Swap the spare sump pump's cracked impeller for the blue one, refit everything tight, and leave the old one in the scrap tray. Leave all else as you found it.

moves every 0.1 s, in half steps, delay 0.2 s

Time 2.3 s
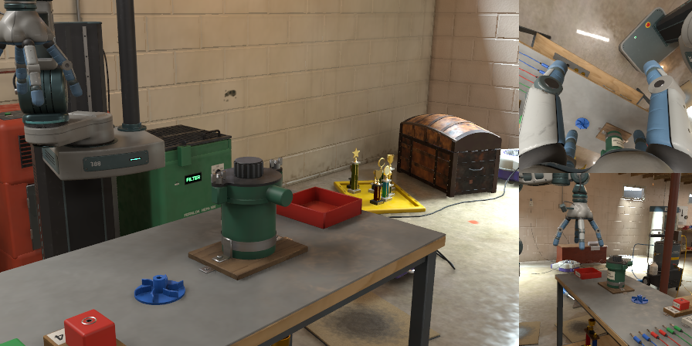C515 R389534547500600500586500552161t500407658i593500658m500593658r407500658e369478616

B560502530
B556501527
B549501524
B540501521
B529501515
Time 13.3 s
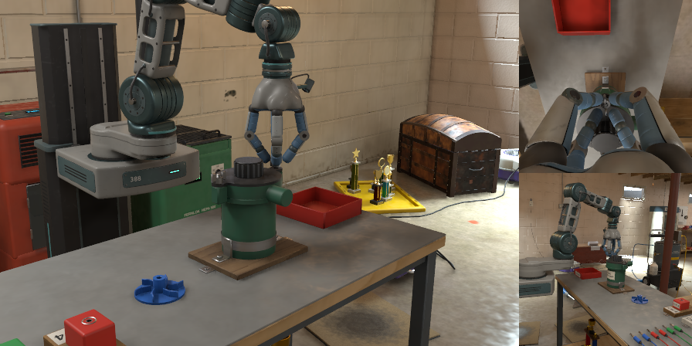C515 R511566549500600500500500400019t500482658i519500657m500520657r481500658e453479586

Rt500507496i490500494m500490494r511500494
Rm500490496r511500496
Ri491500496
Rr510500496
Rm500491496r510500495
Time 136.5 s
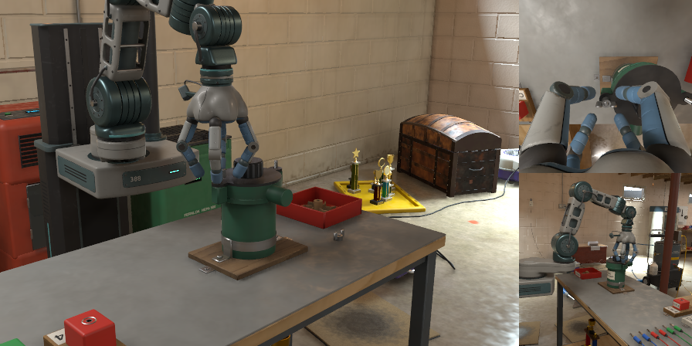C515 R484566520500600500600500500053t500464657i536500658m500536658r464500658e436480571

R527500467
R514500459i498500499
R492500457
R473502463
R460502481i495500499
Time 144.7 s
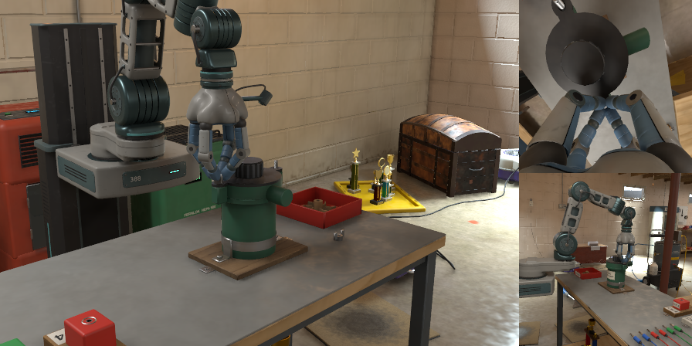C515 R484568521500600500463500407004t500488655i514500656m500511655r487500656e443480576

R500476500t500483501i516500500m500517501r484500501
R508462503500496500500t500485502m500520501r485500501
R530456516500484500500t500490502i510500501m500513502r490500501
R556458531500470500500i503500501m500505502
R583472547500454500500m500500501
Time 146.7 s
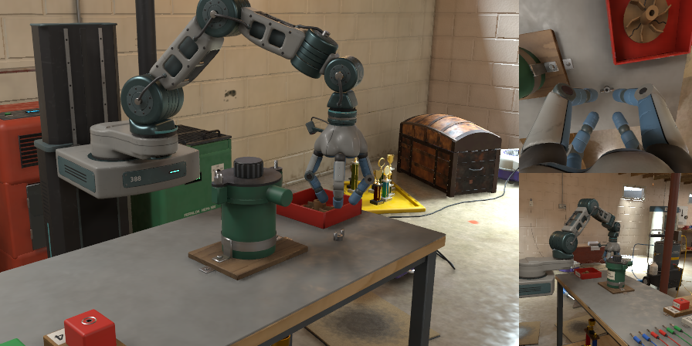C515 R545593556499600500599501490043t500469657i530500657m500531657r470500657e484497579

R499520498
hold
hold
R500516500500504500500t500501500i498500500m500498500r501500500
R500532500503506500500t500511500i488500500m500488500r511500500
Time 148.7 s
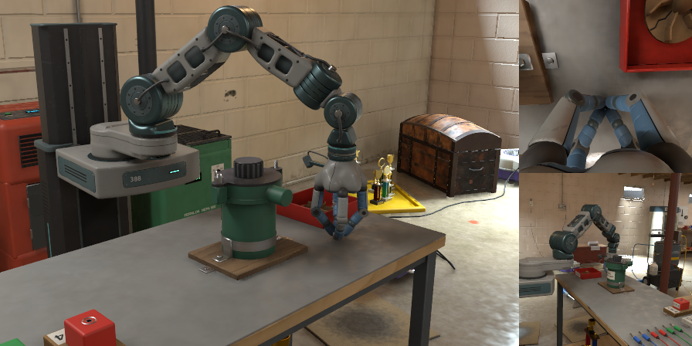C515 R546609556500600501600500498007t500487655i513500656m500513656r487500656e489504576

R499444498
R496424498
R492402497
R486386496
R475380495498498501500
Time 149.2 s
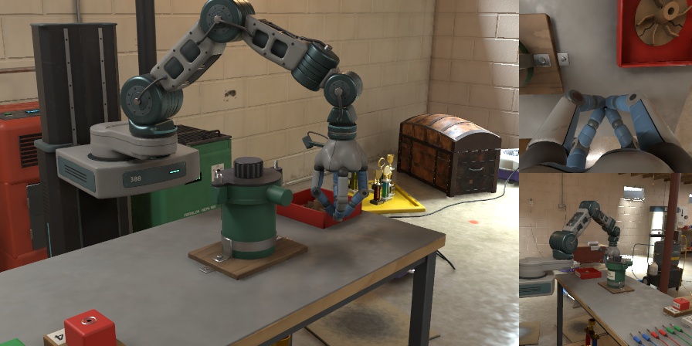C515 R546596556500600501600500498007t500487656i513500656m500513656r487500656e486499578

R464382492
R446392489
R428404483501500502500
R405428479501498502500
R395456477e405470497
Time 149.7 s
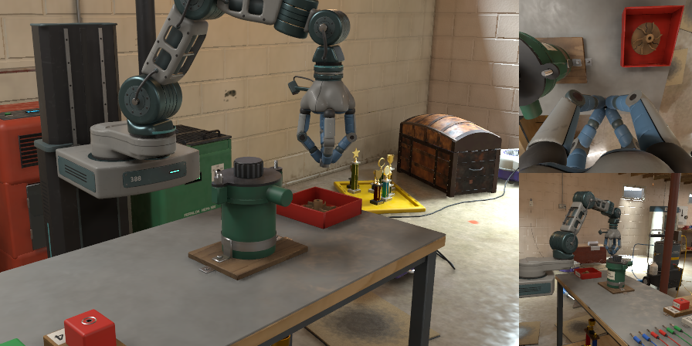C515 R536565554501600500600499499007t500487656i513500656m500513656r487500656e472487581

R402486478
R422508483
R455522491
R483526496
R497518500
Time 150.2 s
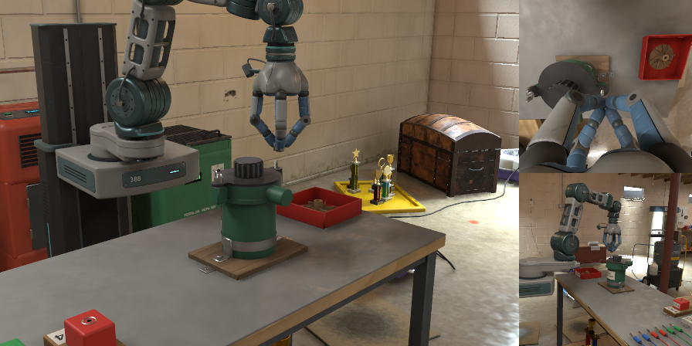C515 R513558549501600500600499500007t500487656i513500656m500513656r487500656e450480581

hold
hold
hold
hold
R500504500
R499508498
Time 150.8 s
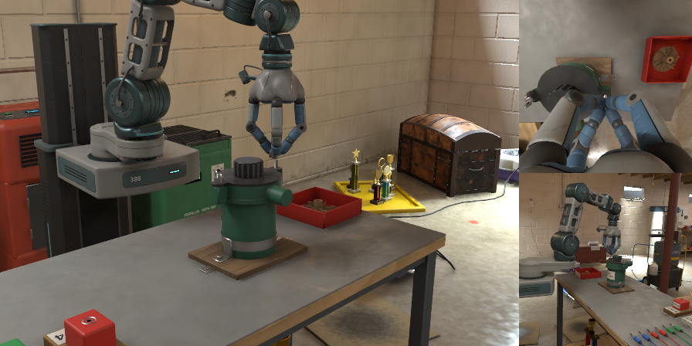C515 R511562549500600500600500500007t500487656i513500656m500513656r487500656e449480581

R499510498
R500510500
R500512500i490499494m501489494r510499494
R500500500i490499494m501489494r510499494
Ri489499494m501489494r510499494
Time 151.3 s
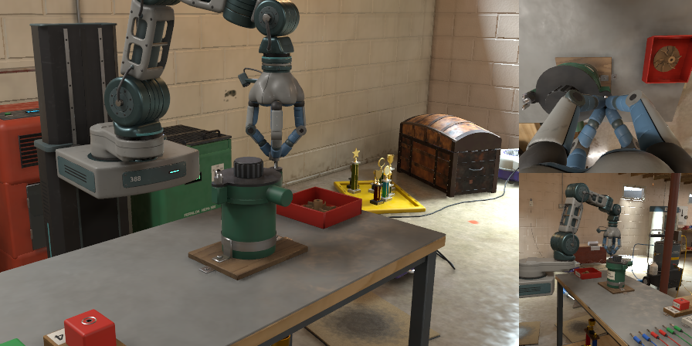C515 R511563549500600500600500500007t500487656i513500656m500513656r487500655e449480580

Ri489499494m501489494r510499494
Ri489499495m502489494r510499495
Ri489499495m502489494r510499495
Ri489499495m502489494r510499495
Ri489499494m502489494r510499494
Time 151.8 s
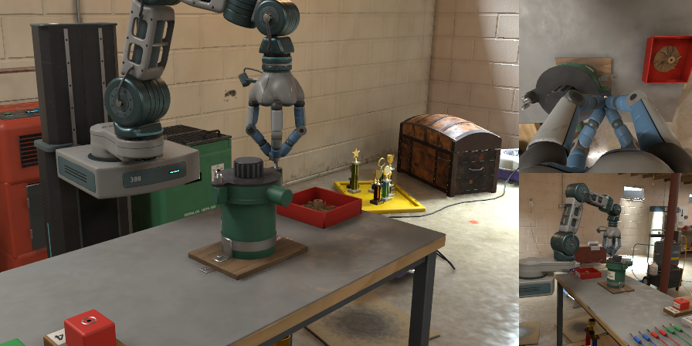C515 R511563549500600500600500500007t500487656i513500656m500513656r487500655e449480580

R500502500i489499494m502489494r510499494
R500504500i489499494m502489494r510499494
Ri489499494m502489494r510499494
Ri489499494m502489494r510499495
R499504498i489499494m502489494r510499495
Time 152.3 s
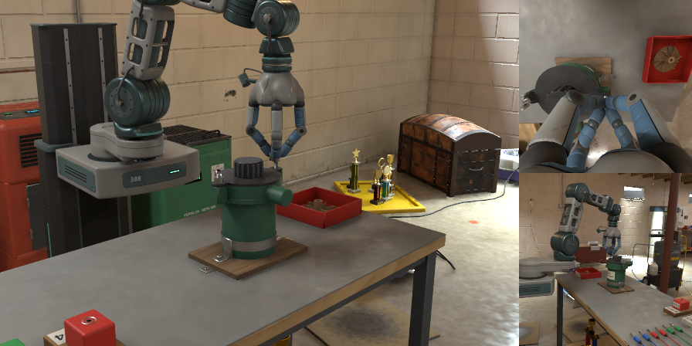C515 R511563549500600500600500500007t500487655i513500656m500513656r487500655e449480580

Ri489499494m502489494r510499495
Ri489499494m502489494r510499494
Ri489498494m502489494r510498494
R499500498i489498494m502489494r510498494
R499498498i489498494m502489494r510498495
R499500498i489498494m502489494r510498495
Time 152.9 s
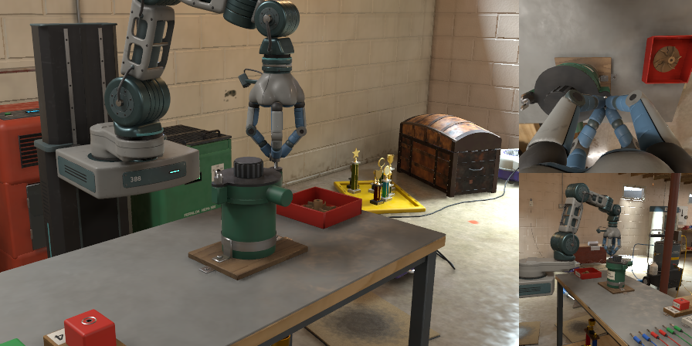C515 R511564549500600500600500500007t500487655i513500656m500513656r487500655e449480580

R500502500i489498494m502489494r510498495
R500504500i489498495m502489495r510498495
Ri489498495m502489495r510498495
R499504498i489498494m502489494r510498494
R500502500i489498494m502489494r510498495
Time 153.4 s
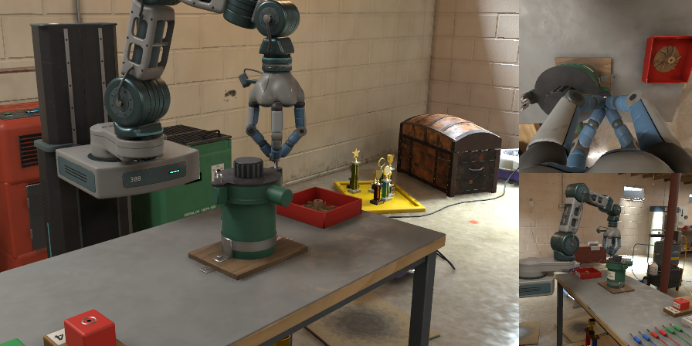C515 R511564549500600500600500500007t500487656i513500656m500513656r487500655e449480580

R502502499i489498494m502489494r510498495
R502504499i489498494m502489494r510498495
Ri489498494m502489494r510498494
R500504500i489498494m502489494r510498494
Ri489498494m502489494r510498495
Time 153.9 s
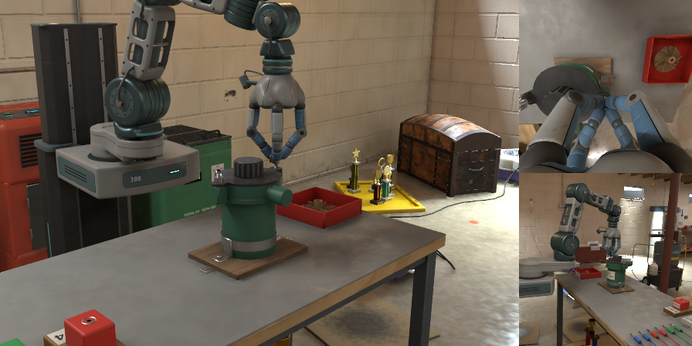C515 R512564549500600500600500500007t500487656i513500656m500513656r487500656e450480580

R500504500i489498494m502489494r510498495
R500504500i489498494m502489494r510498495
R499504498i489498494m502489494r510498495
R499504498i489498494m502489494r510498495
R500504500i489498494m502489494r510498495
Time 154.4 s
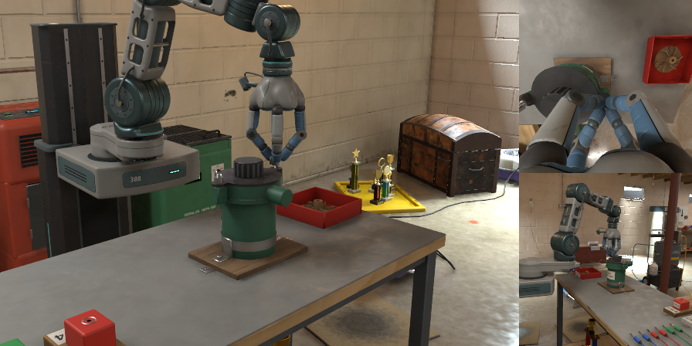C515 R512565549500600500600500500007t500487656i513500656m500513656r487500655e450480580

R500504500i489498494m502489494r510498495
Ri489498494m502489494r510498495
R499504498i489498494m502489494r510498495
Ri489498494m502489494r510498495
R500506500i489498494m502489494r510498495
Ri489498494m502489494r510498495
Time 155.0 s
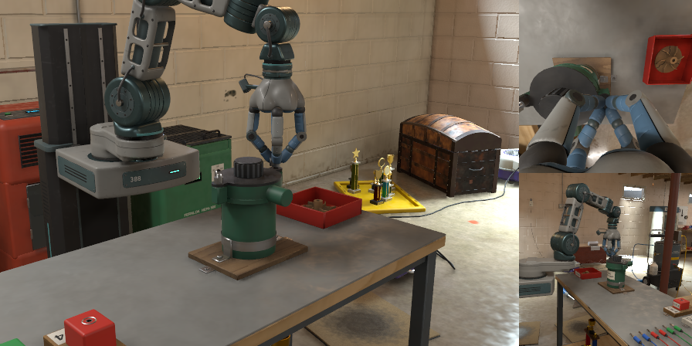C515 R511566549500600500600500500007t500487656i513500656m500513656r487500656e450480580

Ri489498494m502489494r510498495
Ri489498494m502489494r510498495
Ri489498494m502490494r509498495
R500504500t501507497i489498494m502490494r509498495
R500500500i489498494m502490494r509498495
Ri489498494m502489495r510498495
Ri488498493m503489494r510498494
Ri488498493m503489494r510498494
Ri488498494m503489494r510498495
Rt501506497i490498495m502491495r508498496
Rt500502499i496499498m501496498r503499498
Rt500499500i501500500m500501500r499500500
Rt500497500i503500500m500503500r497500500
Rt500495500i505500500m500505500r496500500
Rt500484501i516500501m500516501r484500501
Rt500478501i523500501m500523501r478500501
Rt500484501i517500501m500517501r483500501
hold
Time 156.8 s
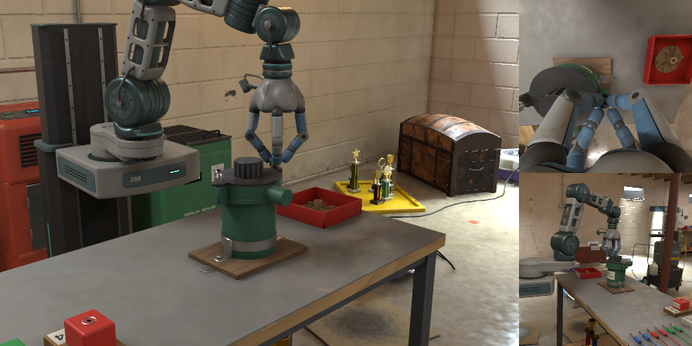C515 R512566549500600500600500500020t500480656i519500656m500519656r481500656e450480580

hold
hold
R497500508
R491500521
R481500530
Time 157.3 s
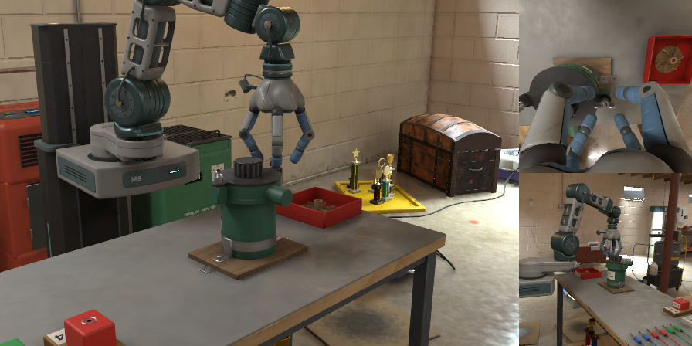C515 R511566549500600500600500500053t500464657i536500657m500536657r464500657e450480580

R471500530
R476500534
R488500542r501500500
R512500542
R530500535r504500500
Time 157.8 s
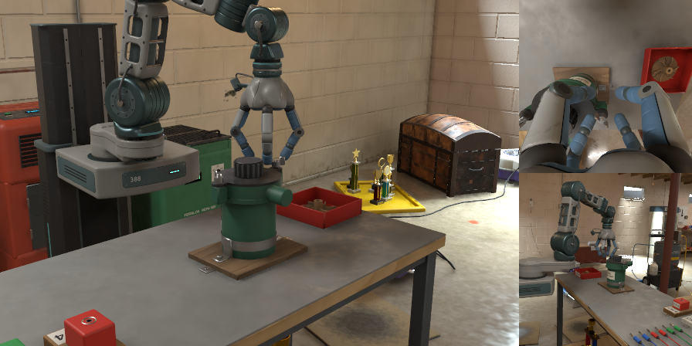C515 R506567557500600500600500499053t500464657i536500657m500536657r462500658e444479584

R541500514
R546500495r505500499
R539500475
R523502459
R501502455r498500501
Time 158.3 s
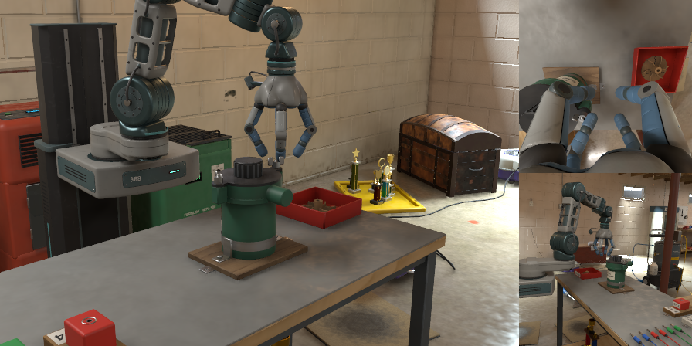C515 R515566562500600500600500499053t500464657i536500657m500536657r467500657e449479586

R480502459r496500501
R464500473r495500502
R454500492r494500502
R458500515r494500502
R469500532r496500501
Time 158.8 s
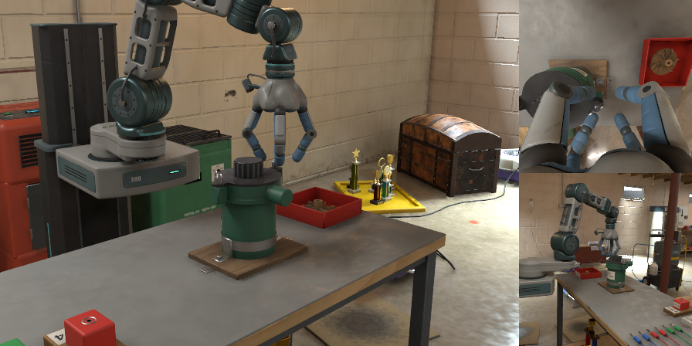C515 R512567553500600500600500500053t500464657i536500657m500536657r467500657e450480582

R488500542
R507500544
R526500536r503500499
R541500520r506500498
R548500498r507500498
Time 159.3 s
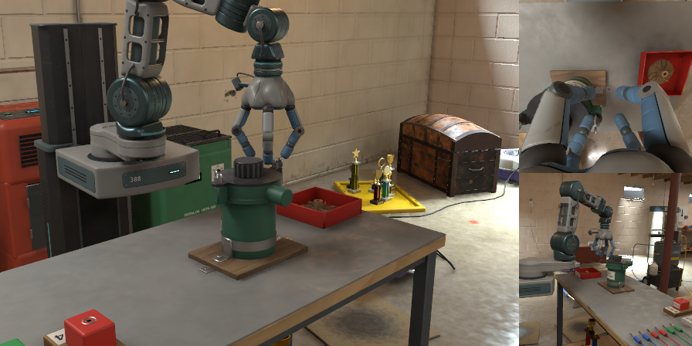C515 R508567561500600500600500499053t500464657i536500657m500536657r458500659e444478586

R550500478r506500498
R524500463r502500499
R505500454r498500501
R485502458r496500502
R468502469r495500502
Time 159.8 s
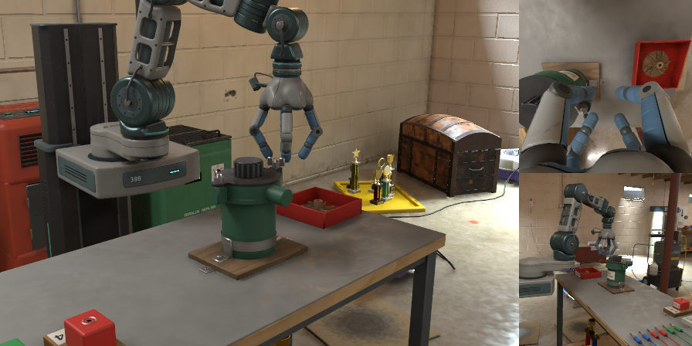C515 R516567558500600500600500500053t500464657i536500657m500536657r468500656e452480584

R457502490r494500502
R455500509
R465500527r496500501
R480500541
R504500544r501500499
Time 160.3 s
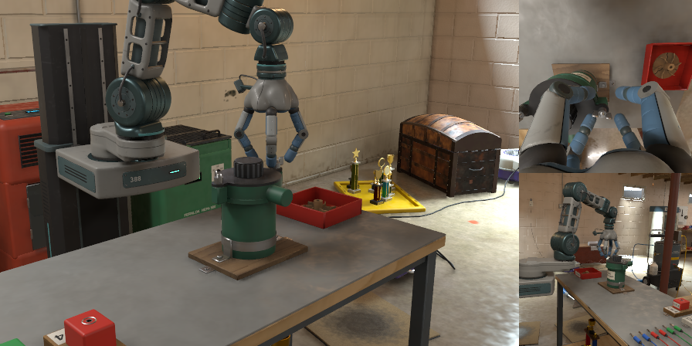C515 R508567554500600500600500500053t500464657i536500657m500536657r461500658e447479583

R524500540r504500499
R538500523r506500499
R548500504r507500498
R549500484r506500498
R531500465r503500499
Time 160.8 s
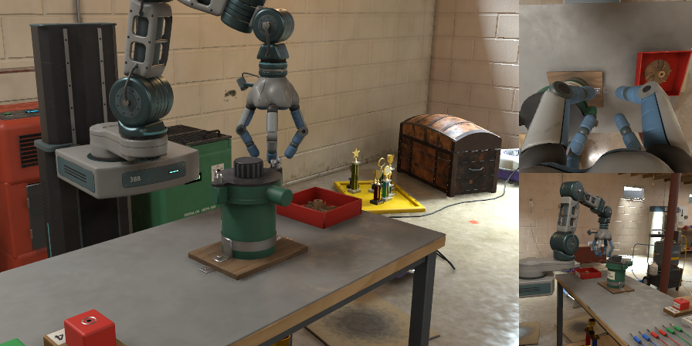C515 R511567562500600500600500499053t500464657i536500657m500536657r461500658e446479586

R508500457
R489502454r497500501
R471502467r495500502
R457502481r494500502
R466500495r494500502
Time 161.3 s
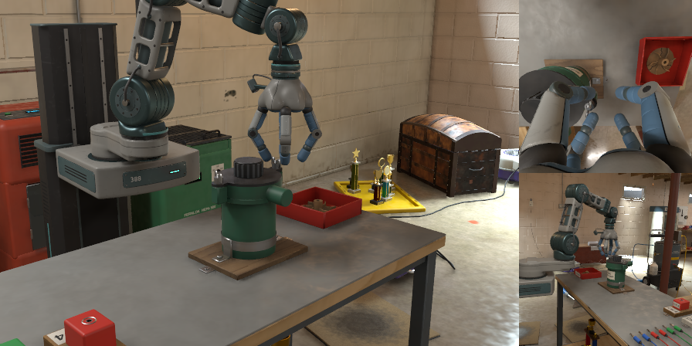C515 R515567554500600500600500500053t500464657i536500657m500536657r469500656e453480583

R486500499r495500501
R505502490
R513502475
R510502478r502500500
hold
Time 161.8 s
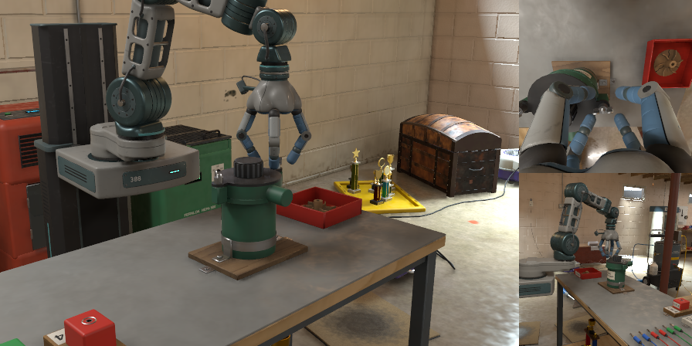C515 R510568551500600500600500500053t500464657i536500657m500536657r462500658e449480582

hold
hold
hold
Rt500509500i491500500m500491500r511500499
Rt500511500i488500500m500488500r513500499
Rt500511500i488500500m500488500r513500500
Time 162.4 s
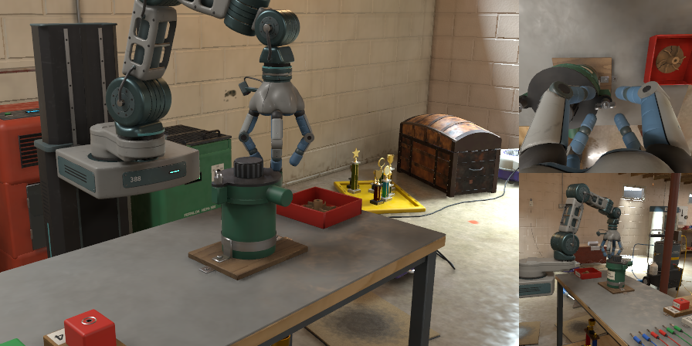C515 R511568549500600500600500500053t500464657i536500657m500536657r464500658e450480580

Rt500512500i488500500m500488500r512500500
Rt500512500i488500500m500488500r512500500
Rt500501500i497500499m500497499r503500499
Rt500505498i490500496m500490496r510500496
Rt500510494i483500491m500483491r517500491
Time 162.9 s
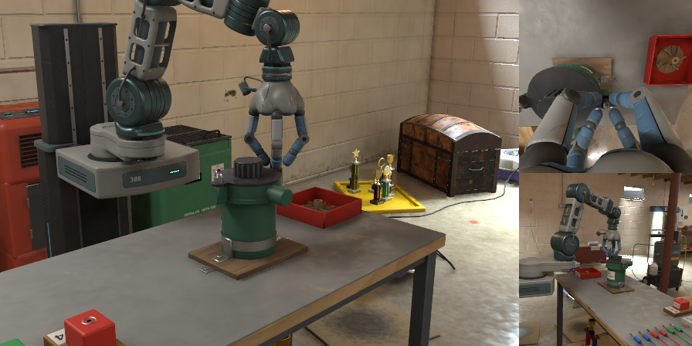C515 R511568549500600500600500500020t500481658i520500658m500520658r481500658e450480580

Rt500516493i477500488m500478488r523500488
Rt500512494
R500500500500518500500t500510495
R500500500500560500500r518500489
R500500500500594500500
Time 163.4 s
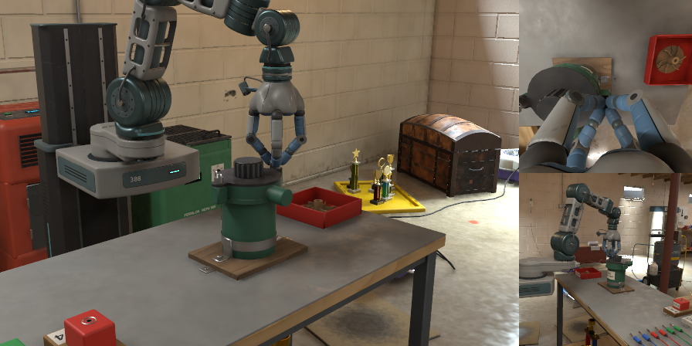C515 R511568549500600500600500500006t500487655i514500656m500512655r488500656e450480580

R500500500500608500500
R500500500500612500500
R500500500500612500500
R500500500500608500500
R500500500500598500500
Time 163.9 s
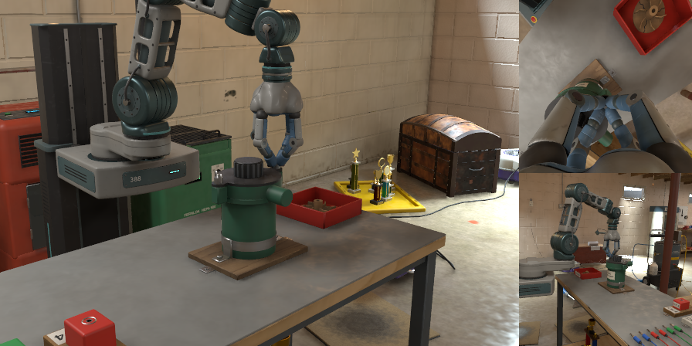C515 R511568549500600500569500428005t500487655i514500656m500511655r488500656e452480583

R500500500500590500500
R500500500500586500500
R500500500500578500500e501500504
R500500500500558500500
R500500500499540498500m500485491
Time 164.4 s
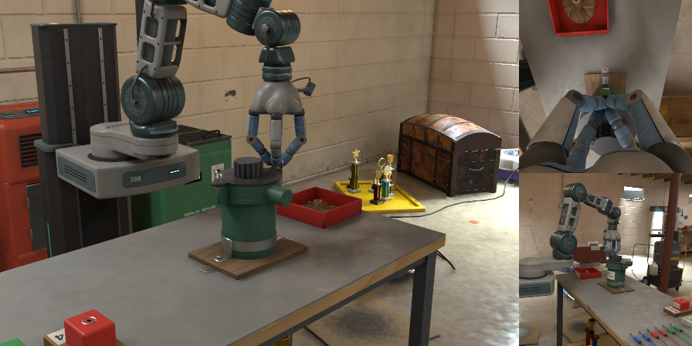C515 R511568549500600500489500401002t500490654i514500656m500511654r487500656e454480586

R500500500500490500500m500488493
Ri480500488
hold
hold
hold
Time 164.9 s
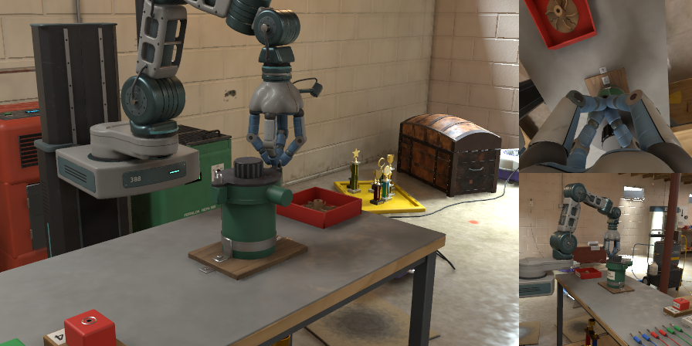C515 R511568549500600500473500404001t500490654i514500656m500509654r487500656e454480586

R500500500t500505497i487500493m500491495r512500493
R500498500t500501500i497500499m500498499r503500499
Rt500499500i502500500m500501500r499500500
R500494500t500497500i504500500m500503500r497500500
R500480500t500493500i507500499m500507500r493500499
R500462500t500477502i521500500m500523502r478500500
R497442503t500470502i528500500m500531502r468500500
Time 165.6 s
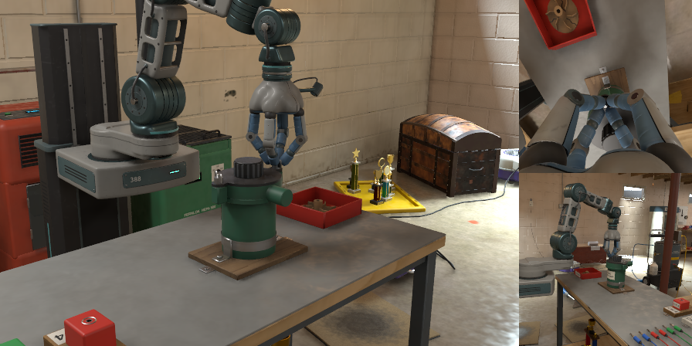C515 R511567549500600501472500404009t500486655i518500657m500513655r484500657e454480586

R494426505t500477502i522500501m500525502r476500501
R485410516m500514501r488500500
R474404528
R455418546i501500500
R442440561
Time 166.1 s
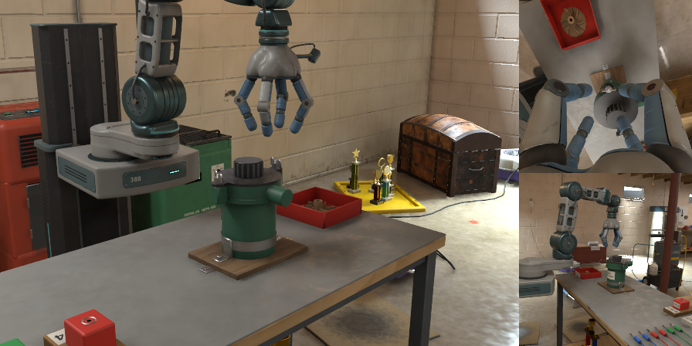C515 R509548551500600500472500404068t500456657i544500657m500543657r455500657e449478590

R435468566m500501500
R442492561
R458510544
R475520527
R489516512t500499500
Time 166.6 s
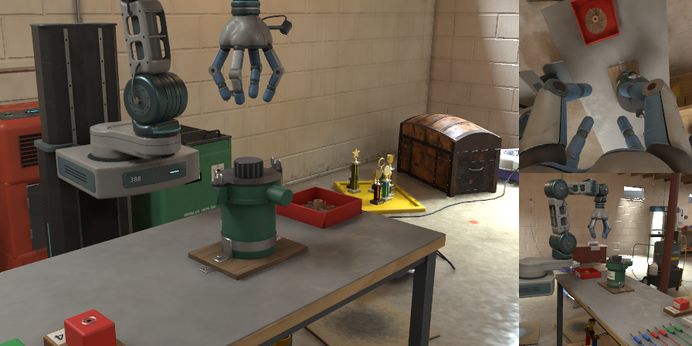C515 R495537566501600500472500404069t500456657i544500657m500544657r455500657e433478602

hold
hold
hold
hold
hold
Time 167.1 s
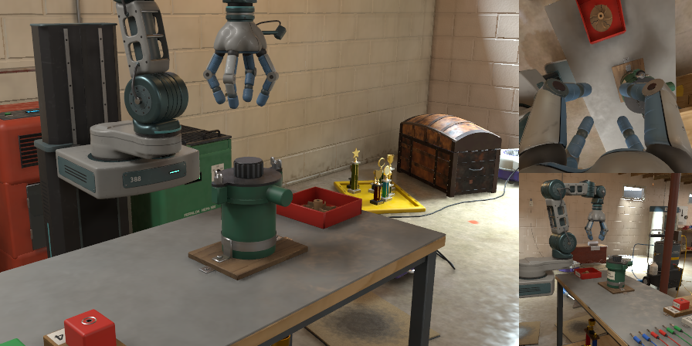C515 R492539569500600500472500404070t500455657i544500657m500544657r455500657e430479604

hold
hold
hold
hold
hold
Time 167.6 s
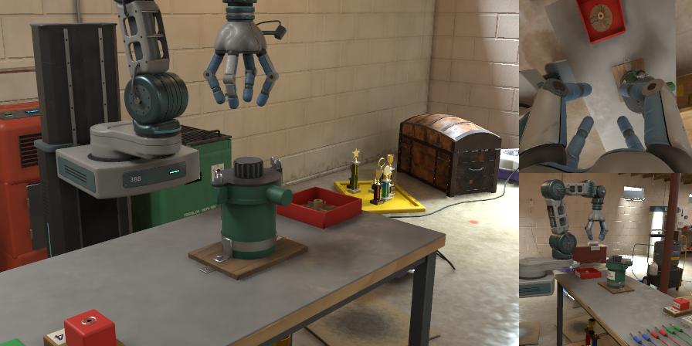C515 R492539568500600500472500404070t500455657i544500657m500544657r455500657e430479604

hold
hold
hold
hold
hold
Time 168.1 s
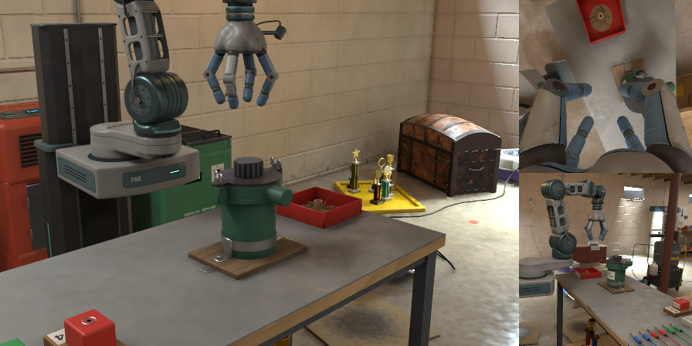C515 R492539568500600500472500404070t500455657i544500657m500544657r455500657e430479604

done
